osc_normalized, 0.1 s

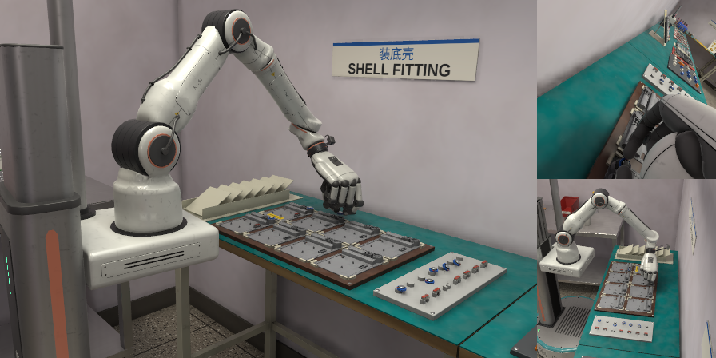R 659 -17 25, 1 0 -100, 14 -99 0, 4, tips 24 48 155, 25 82 157, 9 64 89, -15 61 80, -31 60 72. Base. Camera -341 -998 456, 58 78 -23, 81 -59 2

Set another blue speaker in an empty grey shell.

[0.005, -0.003, -0.021, 0.001, -0.004, -0.007, 1.00, 0.000, 0.000, 0.000, 0.000, 0.000, 0.000, 0.000, 0.000, 0.000, 0.000, 0.000, 0.000, 0.000, 0.000, 0.000, 0.000, 0.000, 0.000]
